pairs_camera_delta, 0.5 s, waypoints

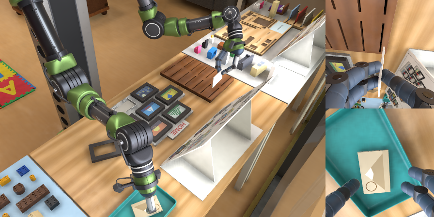R -56 273 820, -6 68 73, -42 -68 60, 62, tips 0 -37 146, 12 48 147, -12 37 148. L 259 -165 1187, -40 88 27, 76 48 -44, 0, tips 0 8 144, 12 -5 146, -12 -5 146. Base. Camera 839, 4 -70 -71

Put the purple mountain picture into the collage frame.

R: position x=-24 y=-155 z=+70 rotation rx=-7.9 ry=-3.2 rz=-10.3 grip=+1 thumb thumb_x=+0 thumb_y=-4 thumb_z=+0 index index_x=+0 index_y=-8 index_z=+0 middle middle_x=+0 middle_y=+3 middle_z=-1 | L: position x=-1 y=+0 z=+0 thumb thumb_x=+0 thumb_y=-31 thumb_z=-19 index index_x=+0 index_y=+31 index_z=-21 middle middle_x=+0 middle_y=+31 middle_z=-22 | base forward=+0 left=+0 turn_left=+0.0
